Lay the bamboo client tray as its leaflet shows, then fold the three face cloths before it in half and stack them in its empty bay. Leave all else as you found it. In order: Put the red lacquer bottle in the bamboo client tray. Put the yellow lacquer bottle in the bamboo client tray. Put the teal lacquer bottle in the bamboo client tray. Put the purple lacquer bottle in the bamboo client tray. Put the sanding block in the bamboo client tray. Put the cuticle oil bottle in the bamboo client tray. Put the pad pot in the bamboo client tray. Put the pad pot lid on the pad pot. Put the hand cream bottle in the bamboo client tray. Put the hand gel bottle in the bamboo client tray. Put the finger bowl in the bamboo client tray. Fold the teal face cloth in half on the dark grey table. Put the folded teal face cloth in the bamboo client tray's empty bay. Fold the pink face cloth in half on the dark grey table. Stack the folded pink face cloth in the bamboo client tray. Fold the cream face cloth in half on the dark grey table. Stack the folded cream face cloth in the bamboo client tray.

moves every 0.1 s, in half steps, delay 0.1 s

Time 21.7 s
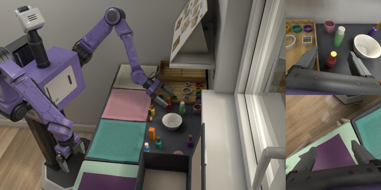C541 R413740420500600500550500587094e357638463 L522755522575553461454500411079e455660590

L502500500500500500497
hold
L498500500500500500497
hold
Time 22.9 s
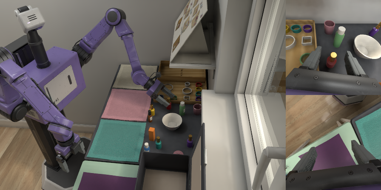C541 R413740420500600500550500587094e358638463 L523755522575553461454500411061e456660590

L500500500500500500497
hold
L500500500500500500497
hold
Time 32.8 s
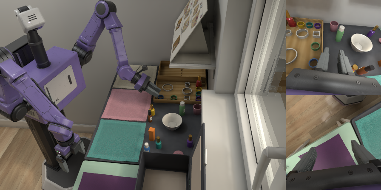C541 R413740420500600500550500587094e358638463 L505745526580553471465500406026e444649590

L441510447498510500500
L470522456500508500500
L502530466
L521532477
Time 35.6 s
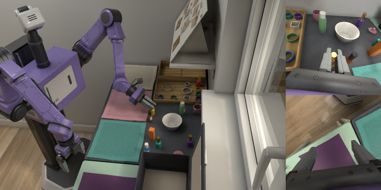C541 R413740420500600500550500587094e358638463 L500755512577553465458500409015e451655576

L508450504
L519450513500498500500
L545462528500494500500
L568478543500490500500
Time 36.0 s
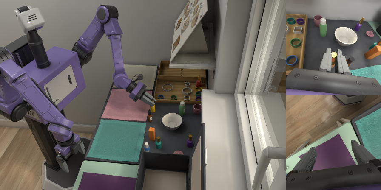C541 R413740420500600500550500587094e358638463 L501748513577553465459500409015e446650580

L587492556500488500500
L595498563500486500500
L599498565500486500500
L597498565500486500500
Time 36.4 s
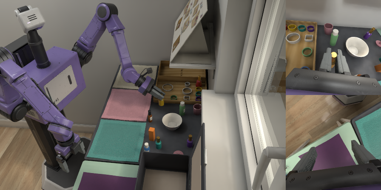C541 R413740420500600500550500587094e358638463 L515745521579553470465500406015e447651585

L597498565500486500500e521520521
L597498565500484498500e521522515
L599498565500484498500
L597500565500484500500
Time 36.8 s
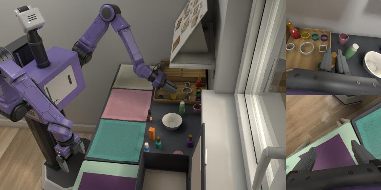C541 R413740420500600500550500587094e358638463 L533745533582553477473500404015e450654589

L595498563500486500500
L593498561500486500500
L585498556500488500500
L574498548500490498500
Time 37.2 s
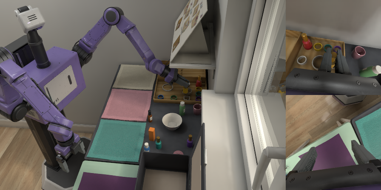C541 R413740420500600500550500587094e357638463 L551745545583553485482500402015e454659588

L558500537500492498500
L547504528500492498500
L539506520500494500500
L535510514500494500500
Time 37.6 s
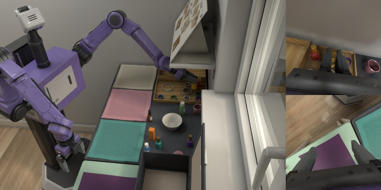C541 R413740420500600500550500587094e357638463 L563745552584553490488500401015e458663586

L529512511500494500500
L526512509
L518508507
L508504502
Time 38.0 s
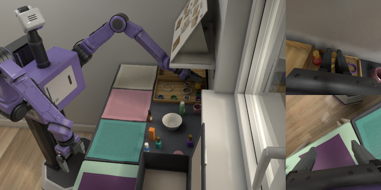C541 R413740420500600500550500587094e357638463 L569747555584553493491500400015e461666583

hold
hold
L498502500
L498508502
L500512502
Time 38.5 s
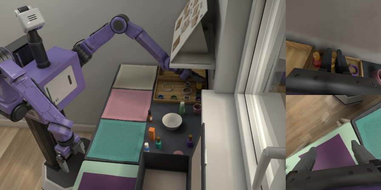C541 R413740420500600500550500587094e358638463 L570748555585553493491500400015e461667583

L500516500
L500516498
L498516500
L500514500
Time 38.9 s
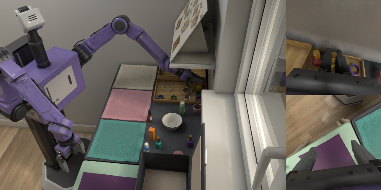C541 R413740420500600500550500587094e358638463 L569751555584553493491500400015e463669584

L500514502
L500510500
hold
hold
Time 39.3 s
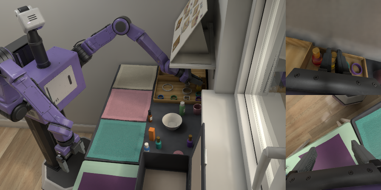C541 R413740420500600500550500587094e358638463 L570753555585553493492500400015e464670585

L500502500500500500510
hold
hold
L500498500
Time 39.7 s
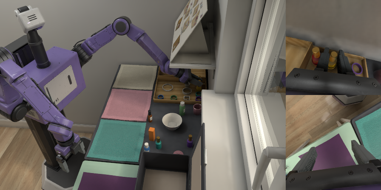C541 R413740420500600500550500587094e358638463 L569754555585553493492500400025e464671585

hold
hold
hold
L488488499
L476474501
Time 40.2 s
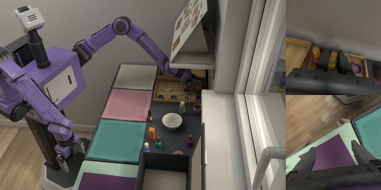C541 R413740420500600500550500587094e358638463 L569753555585553493492500400025e464670585

L464464500
L458462496
L449470479
L442480459500502502500
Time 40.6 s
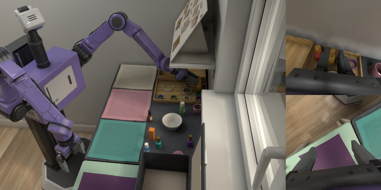C541 R413740420500600500550500587094e358638463 L563747555585553493491500400025e460665586

L429490438500504502500
L418494424500506500500
L410496416500506500500
L408496413500506500500
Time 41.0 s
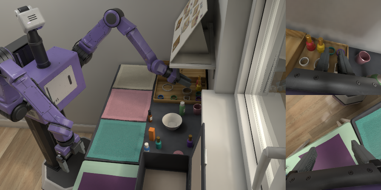C541 R413740420500600500550500587094e358638463 L550745544584553491489500401025e454658584

L410496414
L412496412500504500500
L416496408500504500500e471480443
L421496404e471484437
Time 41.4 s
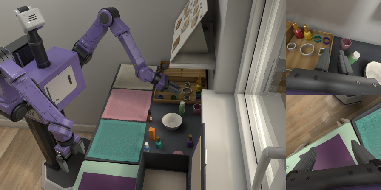C541 R413740420500600500550500587094e358638463 L533744528584553488486500401025e449653575

L429496398500502502500e469490428
L437496395e466496420
L445496391500500502500e466502418
L449496389500498502500e468510418
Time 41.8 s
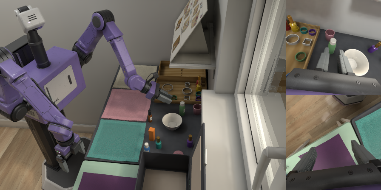C541 R413740420500600500550500587094e358638463 L521744509584553487485500401025e443651563

L453496388500496502500e472516423
L455496388500496502500e477522429
L456496386500496502500e481528433
L456496386500496502500e487534439
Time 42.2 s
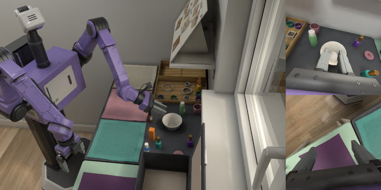C541 R413740420500600500550500587094e358638463 L512743489583554490488500401025e438653548

L455496388500496502500e505542448
L457496390500496502500e520550457
L461496400500496502500e524554461
L468500412e522556463
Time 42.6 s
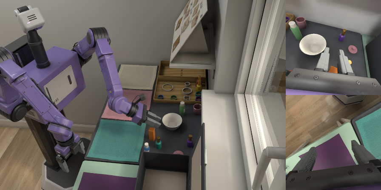C541 R413740420500600500550500587094e358638463 L504742469583555492491500400025e438661538

L481514433e524556469
L496528456500500500500e521552475
L511540477e525548483
L516542491e528544493
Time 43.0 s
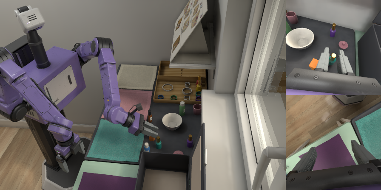C541 R413740420500600500550500587094e358638463 L501745457583556494492501400025e442671532

L518538499498500500500e524534497
L514534501e516528497
L512528499
L508528498
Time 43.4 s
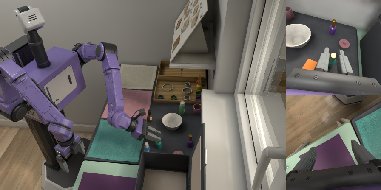C541 R413740420500600500550500587094e358638463 L504752457583556493492500400025e446678531

L506518500
hold
hold
hold
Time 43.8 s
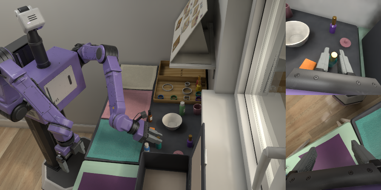C541 R413740420500600500550500587094e357638463 L505755456583556493492500400025e447680530

hold
hold
L500500498500500500497
hold
L500500498
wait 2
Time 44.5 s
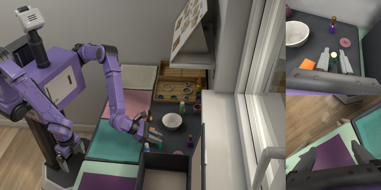C541 R413740420500600500550500587094e358638463 L506755456583556493492500400025e447680530

hold
L500500500500500500497
hold
L500500500500500500497
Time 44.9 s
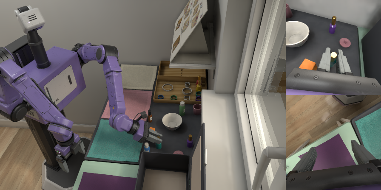C541 R413740420500600500550500587094e358638463 L506755456583556493492500400019e447680530

hold
L500500500500500500497
hold
L500500500500500500497
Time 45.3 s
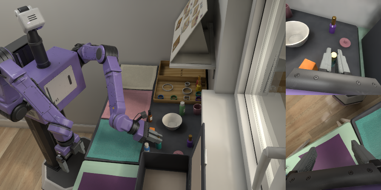C541 R413740420500600500550500587094e358638463 L506755456583556493492500400015e447680530

L500496500
L500480500
L500460500
L500440502
L500432506
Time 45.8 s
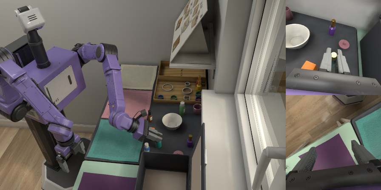C541 R413740420500600500550500587094e358638463 L506751456583556493492500400015e446679531

L507436524500502500500e508456538
L514448549500504500500
L522466579500506500500
L527482603500508500500e524444591
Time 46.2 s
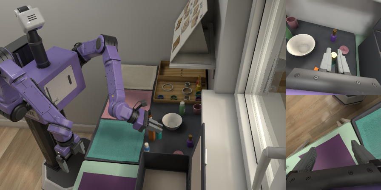C541 R413740420500600500550500587094e358638463 L507740461583556492490500400015e447671537

L532492618500508500500e525450601
L532496622500508500500e523458607
L536500622500506500500e519468605
L536504622e517478603
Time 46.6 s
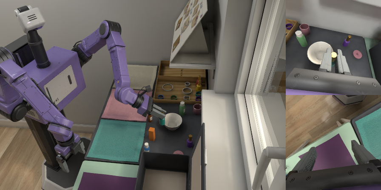C541 R413740420500600500550500587094e358638463 L513738482582556487485500401015e451661554

L538508620e517488601
L540512620
L542514618
L548514617e509508599
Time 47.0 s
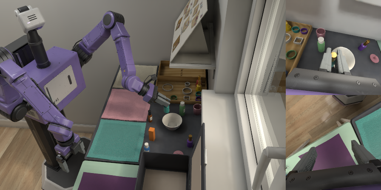C541 R413740420500600500550500587094e358638463 L520740504582556486483499401015e454658573

L557514611e509518595
L567514603e510524585
L582512592500496500500e511526565
L590512581e514528547
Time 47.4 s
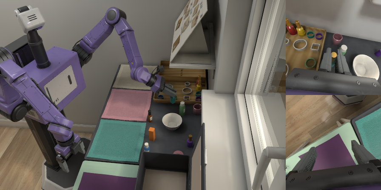C541 R413740421500600500550500587094e357638463 L530742524582556486484499401015e456661590

L599512569502496500500e517530527
L601510561502496500500e519530513
L598508553500494500500
L586508546
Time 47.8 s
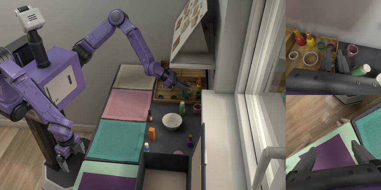C541 R413740420500600500550500587094e358638463 L548745536582556489486500401015e459666596

L570506535500496498500
L557504525500496498500
L545506516
L539508512500496500500
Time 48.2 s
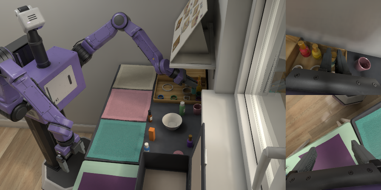C541 R413740420500600500550500587094e358638463 L561746543582556491489500401015e462670595

L536508510500496500500
L530508507500494500500
L520506503
hold
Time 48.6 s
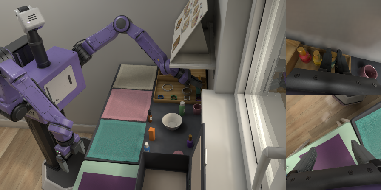C541 R413740420500600500550500587094e358638463 L567748544582556493492500400015e464673591

hold
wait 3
L500504502
L500508502
L498512502
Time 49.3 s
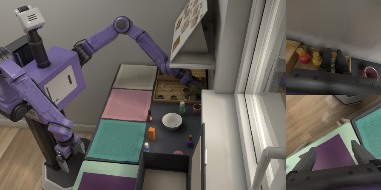C541 R413740420500600500550500587094e358638463 L568748544583556494492500400015e465673590

L500514500
L500514500
L500516500
L498516500
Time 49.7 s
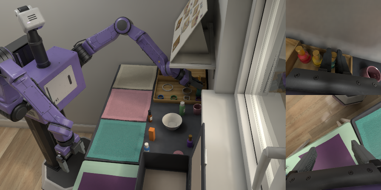C541 R413740420500600500550500587094e358638463 L568751545583556494492500400015e465675590

L498516500
hold
hold
hold
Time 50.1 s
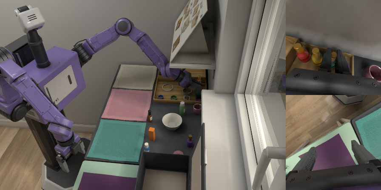C541 R413740420500600500550500587094e358638463 L568753545583556494492500400015e466676590

L500502500500500500511
hold
hold
L500500500
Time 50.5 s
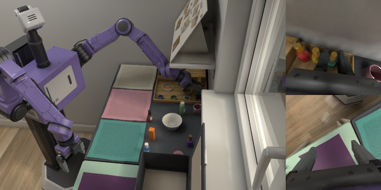C541 R413740420500600500550500587094e358638463 L568754545583556494492500400026e466676590

hold
hold
L488486501e493492516
L476474501
L464462500
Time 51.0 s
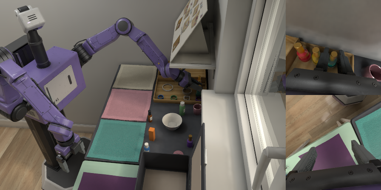C541 R413740420500600500550500587094e358638463 L567753545583556494492500400026e466676591

L456462496500502500500
L447470481500504500500
L434482463500508500500
L419490444500510498500e484480509
